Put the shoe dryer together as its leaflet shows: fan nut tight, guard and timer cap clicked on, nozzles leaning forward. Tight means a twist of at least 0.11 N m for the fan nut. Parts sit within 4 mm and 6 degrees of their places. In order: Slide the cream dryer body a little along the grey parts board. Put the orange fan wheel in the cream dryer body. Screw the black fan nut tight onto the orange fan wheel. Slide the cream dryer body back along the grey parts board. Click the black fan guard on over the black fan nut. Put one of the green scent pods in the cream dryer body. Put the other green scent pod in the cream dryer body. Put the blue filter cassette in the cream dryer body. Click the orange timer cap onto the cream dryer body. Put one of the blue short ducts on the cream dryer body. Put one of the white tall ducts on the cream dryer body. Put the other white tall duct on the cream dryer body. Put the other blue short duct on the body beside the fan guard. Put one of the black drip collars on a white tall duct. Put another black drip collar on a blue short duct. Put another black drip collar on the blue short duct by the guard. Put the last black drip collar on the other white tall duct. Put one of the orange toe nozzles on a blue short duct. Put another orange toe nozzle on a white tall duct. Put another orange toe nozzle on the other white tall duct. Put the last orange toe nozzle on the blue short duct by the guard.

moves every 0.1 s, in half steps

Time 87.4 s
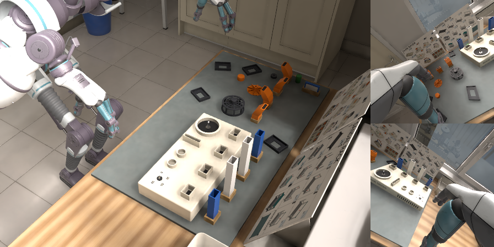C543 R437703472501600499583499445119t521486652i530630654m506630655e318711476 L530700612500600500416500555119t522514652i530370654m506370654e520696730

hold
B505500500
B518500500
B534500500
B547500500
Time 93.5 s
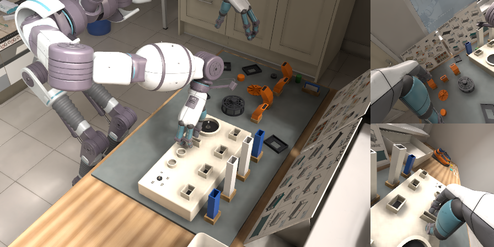C543 R509746496501600501445501416028t521534653i530582655m506582654e427658474 L550700598500600500416500555119t522514652i530370654m506370654e540696716

hold
Rt500503500i500497500m500497500
Rt500505500i500495500m500495500
Ri500495500
Rt500504500i500495500m500495500
Rt500503500i500495500m500495500
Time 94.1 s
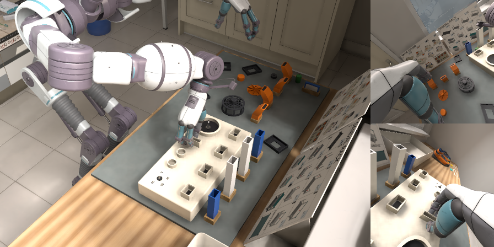C543 R509746496501600501445501416017t522539653i530577655m506577654e427658474 L550700598500600500416500555119t522514652i530370654m506370654e540696716

Rt500503500i500495500m500495500
Rt500503500i500495500m500495500
Rt500499500i500499500m500499500
Rt501509497i500494497m500498498
Rt502519494i500488495m500495497
Rt502525491i500484494m500492496
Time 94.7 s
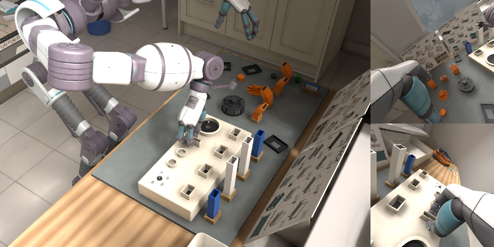C543 R509746496501600501445501416010t522542653i530572654m506573654e427658474 L550700598500600500416500555119t522514652i530370654m506370654e540696716

hold
Rm501492497
R499498502
R496498504
R493498505
R487498509
R483498512
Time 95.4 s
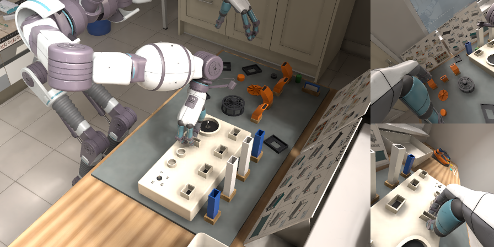C543 R509746497501600500445501416009t523542652i531572654m506573654e426658473 L551701598500600500416500555119t522514652i530370654m506370654e540696716

R479498514
R476498517
R473498518
R475498519
R479500516e494492499
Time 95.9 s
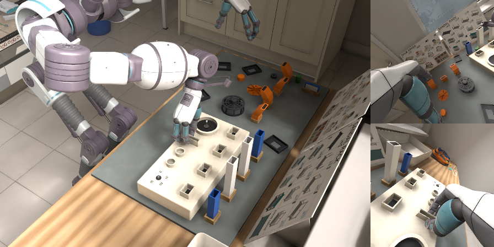C543 R505745499502600500445501416009t527542653i531572654m506573654e424658473 L551701598500600500416500555119t522514652i530370654m506370654e540696716

R482500513
R483500512
hold
hold
hold
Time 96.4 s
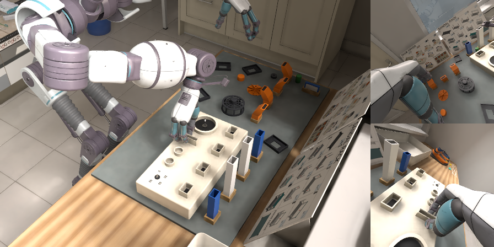C543 R504745500501600500445501416009t527543653i531572654m506573654e424657473 L551701598500600500416500555119t522514652i530370654m506370654e540696717

hold
Rt499534486i498477490m500488495
Rt500539482i498474488m500486493
R493500505t501540481i497473487m500485493
R489500508i499472487
